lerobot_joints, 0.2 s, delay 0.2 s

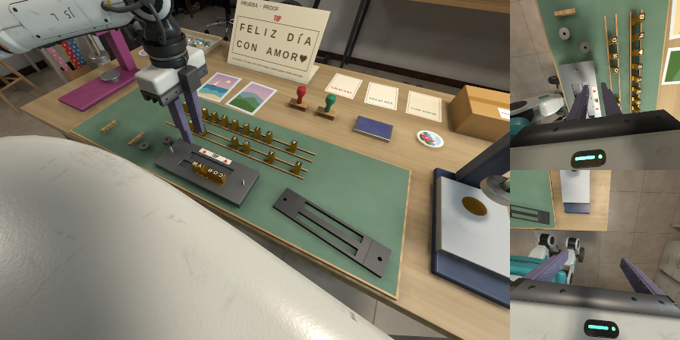R joints 169 70 -125 118 -49 115 -131, 270 -336 1039, 0 0 -100, 0 -100 0, 128. L joints 114 83 -105 122 -82 97 -44, 347 373 839, -1 -1 -100, 99 12 -1, 30. Torso joints 218. Base. Head 35 53. Camera 131 43 1178, 49 35 -80, 58 -82 0
{"right_j1.pos": 169.4, "right_j2.pos": 70.1, "right_j3.pos": -124.9, "right_j4.pos": 117.6, "right_j5.pos": -48.7, "right_j6.pos": 115.0, "right_j7.pos": -131.1, "right_grip.pos": 100, "left_j1.pos": 114.3, "left_j2.pos": 82.9, "left_j3.pos": -104.6, "left_j4.pos": 121.7, "left_j5.pos": -81.9, "left_j6.pos": 96.6, "left_j7.pos": -44.0, "left_grip.pos": 23, "t1.pos": 217.8, "forward.pos": 0.0, "left.pos": 0.0, "turn_left.pos": 0.0, "pan.pos": 35.1, "tilt.pos": 53.0}

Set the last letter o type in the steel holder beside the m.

{"right_j1.pos": 169.3, "right_j2.pos": 70.2, "right_j3.pos": -124.9, "right_j4.pos": 117.7, "right_j5.pos": -48.7, "right_j6.pos": 114.9, "right_j7.pos": -131.1, "right_grip.pos": 100, "left_j1.pos": 112.6, "left_j2.pos": 78.8, "left_j3.pos": -106.3, "left_j4.pos": 108.2, "left_j5.pos": -84.0, "left_j6.pos": 94.2, "left_j7.pos": -53.9, "left_grip.pos": 23, "t1.pos": 218.4, "forward.pos": -0.1, "left.pos": 0.0, "turn_left.pos": 0.0, "pan.pos": 35.1, "tilt.pos": 53.0}
